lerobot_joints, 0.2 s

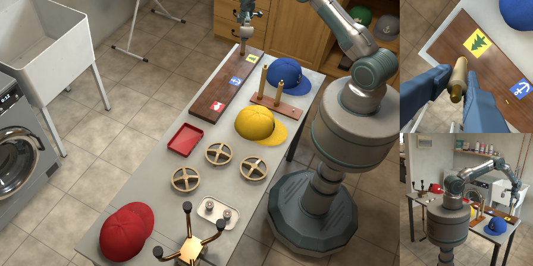R joints 10 61 67 0 52 -50, 716 -119 159, -1 0 -100, -64 77 0, 24. Torso joints 323. Base. Camera -197 1198 1422, 41 -44 -80, -73 -68 0
{"j1.pos": 9.7, "j2.pos": 61.1, "j3.pos": 67.1, "j4.pos": -0.4, "j5.pos": 52.0, "j6.pos": -49.5, "grip.pos": 26, "t1.pos": 323.3, "forward.pos": 0.0, "left.pos": 0.0, "turn_left.pos": 0.0}

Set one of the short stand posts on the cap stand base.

{"j1.pos": 9.6, "j2.pos": 62.0, "j3.pos": 65.0, "j4.pos": 0.1, "j5.pos": 53.4, "j6.pos": -18.2, "grip.pos": 0, "t1.pos": 323.4, "forward.pos": -0.1, "left.pos": 0.0, "turn_left.pos": 0.0}
